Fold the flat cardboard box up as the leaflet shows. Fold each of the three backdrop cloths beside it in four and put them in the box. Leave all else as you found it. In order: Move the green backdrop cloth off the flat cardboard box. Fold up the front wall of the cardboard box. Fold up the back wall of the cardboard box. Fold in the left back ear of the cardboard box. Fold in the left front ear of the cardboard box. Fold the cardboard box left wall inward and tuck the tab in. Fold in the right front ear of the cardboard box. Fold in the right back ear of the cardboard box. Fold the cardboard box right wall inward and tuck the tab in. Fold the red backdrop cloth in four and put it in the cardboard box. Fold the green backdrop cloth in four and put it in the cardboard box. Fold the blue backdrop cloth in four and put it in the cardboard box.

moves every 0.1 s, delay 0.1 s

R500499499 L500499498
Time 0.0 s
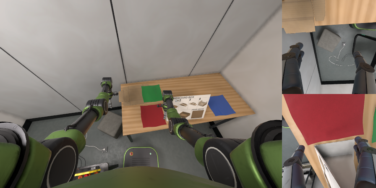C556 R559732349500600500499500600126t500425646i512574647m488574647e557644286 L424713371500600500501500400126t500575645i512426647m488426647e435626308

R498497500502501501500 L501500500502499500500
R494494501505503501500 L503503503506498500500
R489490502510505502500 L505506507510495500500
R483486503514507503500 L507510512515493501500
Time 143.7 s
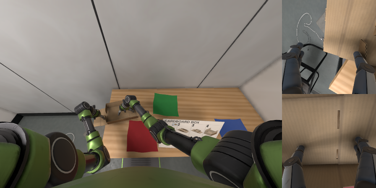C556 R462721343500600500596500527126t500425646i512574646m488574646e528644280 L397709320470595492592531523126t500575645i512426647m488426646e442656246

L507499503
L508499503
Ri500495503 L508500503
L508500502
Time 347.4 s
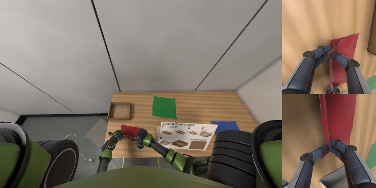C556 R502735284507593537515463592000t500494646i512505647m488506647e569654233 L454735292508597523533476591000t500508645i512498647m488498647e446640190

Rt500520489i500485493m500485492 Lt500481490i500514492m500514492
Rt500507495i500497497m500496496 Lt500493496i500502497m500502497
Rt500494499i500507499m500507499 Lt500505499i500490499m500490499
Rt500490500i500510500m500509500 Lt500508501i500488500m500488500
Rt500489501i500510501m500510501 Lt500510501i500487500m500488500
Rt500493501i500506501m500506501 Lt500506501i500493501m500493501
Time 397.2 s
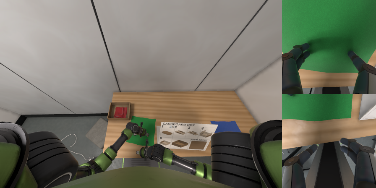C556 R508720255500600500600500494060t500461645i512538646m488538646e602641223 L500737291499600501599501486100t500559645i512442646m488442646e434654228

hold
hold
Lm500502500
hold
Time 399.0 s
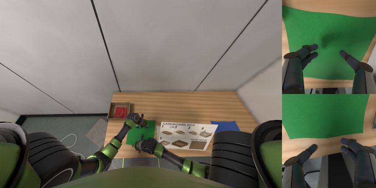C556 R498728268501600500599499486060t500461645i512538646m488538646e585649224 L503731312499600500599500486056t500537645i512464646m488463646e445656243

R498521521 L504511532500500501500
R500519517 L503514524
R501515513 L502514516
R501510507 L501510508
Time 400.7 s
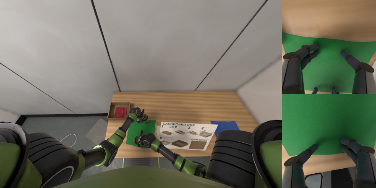C556 R497737276501600500599499486060t500462645i512538646m488538646e578651224 L504737324499600500599501486059t500539646i512463647m488462646e450655253

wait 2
Rt500505500i500495500m500495500 Lt500495500i500505500m500505500
R501502499 L499502499
Rt500505500 Lm500505500
Rt500505500i500495500m500495500 Lt500495500i500505500m500505500
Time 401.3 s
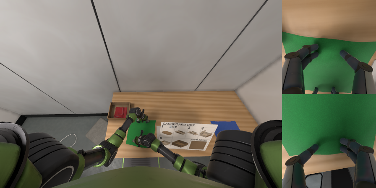C556 R497737276501600500599499486053t500465645i512535646m488535646e578651224 L504737324499600500599501486054t500536646i512466647m488466646e450655253

Rt500505500i500495500m500495500 Lt500495500i500505500m500505500
Rt500505500i500495500 Lt500495500i500505500m500505500
R501503499t500505500i500495500m500495500 Lt500495500i500505500m500505500
Rt500505500i500495500m500496500 Lt500495500i500505500m500505500
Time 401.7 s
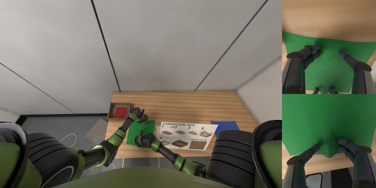C556 R497737276500600500599500486046t500468646i512530646m488530646e578651224 L504737324499600500599501486046t500534646i512470647m488472646e450655253

Rt500505500i500495500m500496500 Lt500495500i500505500m500505500
Rt500505500i500495500m500496500 Lt500495500i500505500m500505500
Rt500505500i500495500m500496500 Lt500494500i500505500m500505500
R501502499t500505500i500496500m500496500 Li500505500m500505500
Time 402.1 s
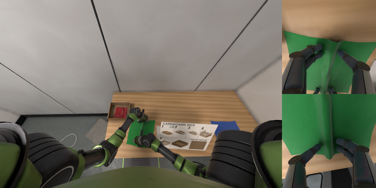C556 R497737276500600500599500486038t500471646i512525646m488526646e578651224 L504737324499600500599501486037t500530646i512475647m488477646e450655253

Rt500505500i500496500m500496500 Lt500494500i500505500m500505500
R502503499t500505500i500496500m500496500 Lt500494500i500505500m500505500
Rt500505500i500496500m500496500 Lt500494500i500505500m500505500
Rt500506499i500496500m500496500 Lt500494499i500505500m500505500
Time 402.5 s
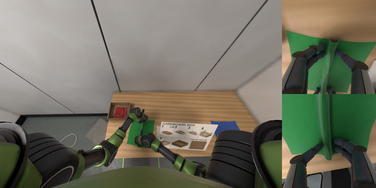C556 R497737276500600500599500486031t500474646i512521646m488522646e578651224 L505737324499600500599501486028t500526646i512480647m488482646e450655253

Ri500496500m500496500 Lt500494499i500505500m500505500
Rt500505500i500496500m500496500 Lt500494500i500505500m500505500
Rt500504500i500496500m500496500 Li500505500m500505500
Rt500504501i500496501m500496501 Lt500496500i500504500m500505500
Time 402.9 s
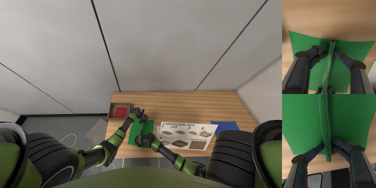C556 R497737276500600500599500486021t500479645i512517646m488517646e578651224 L504737324499600500599501486016t500520646i512486646m488489647e450655253

Rt500505500i500496500m500496500 Lt500495500i500505500m500505500
Rt500505500i500496500m500496500 Lt500494500i500505500m500505500
Rt500506500i500495500m500495500 L499503499i500505500m500505500
Ri500495500 Lt500495500i500505500m500505500
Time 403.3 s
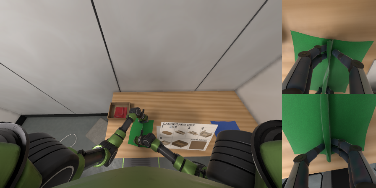C556 R497737276500600500599500486014t500482646i512513646m488513646e578651224 L504737324499600500599501486008t500517646i512491647m488493647e450655253

Rt500505500i500495500m500495500 Lt500494500i500505500m500505500
Rt500506500i500495500m500495500 Li500505500m500505500
Rt500506500i500495500m500495500 L498502499t500494500i500505500
Rt500506500i500495500m500495500 Lt500493500i500505500
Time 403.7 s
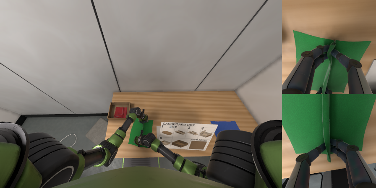C556 R497737276500600500599500486002t500488646i512507647m488507647e578651224 L505737324499600500599501486000t500514646i512496647m488498647e450655253

Rt500506500i500495500m500495500 Lt500493499
R502503498t500506500i500494500m500495500 Lt500492499
Rt500507499m500495499 Lt500492497i500505498m500506498
Rt500508496i500494497m500494497 Lt500484492i500511494m500512494
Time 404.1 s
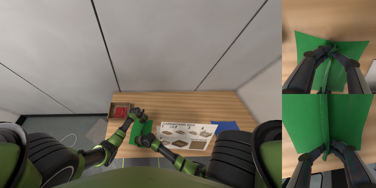C556 R497737276500600500599500486000t500489647i512505648m488505648e578651224 L505737324499600500599501486000t500511647i512498648m488497648e450655253

R502504498t500517492i500487494m500487494 Lt500476487i500517490m500518490
Rt500525487i500481490m500481491 Lt500475486i500519490m500520489
R501502498t500527485i500480489m500480489
Rm500480490 L499502499i500518490
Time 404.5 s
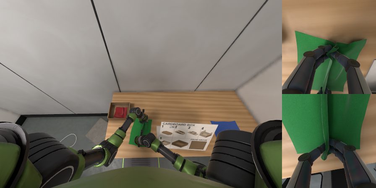C556 R497737276500600500599500486000t500490646i512504647m488504647e578651224 L504737324499600500599501486000t500510646i512499647m488498647e450655253

R501503498t500526486
hold
hold
hold
hold
L499503499
hold
L499502499
hold
hold
hold
L499503499
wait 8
